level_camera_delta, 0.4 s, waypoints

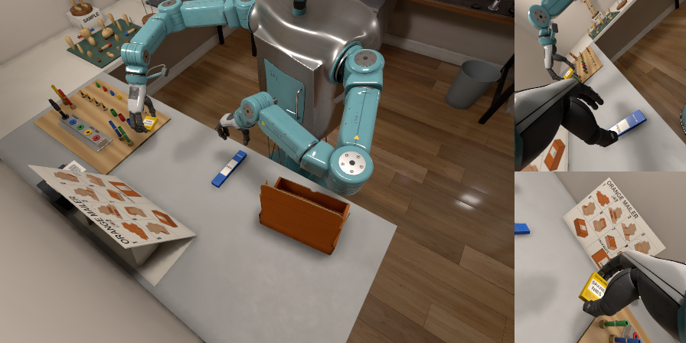R -423 689 678, 0 100 0, -26 0 -97, 55, tips 16 12 124, 21 82 126, 4 82 125. L -106 692 592, 1 100 -1, 87 -1 -49, 60, tips 15 -10 124, 21 -85 125, 4 -84 125. Base. Camera 853, -4 83 55, 100 5 0

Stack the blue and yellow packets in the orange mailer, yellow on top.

R500500500500500500486t500511499i500493499m500497500 L465566490501511501483t500492500i500506500m500503500
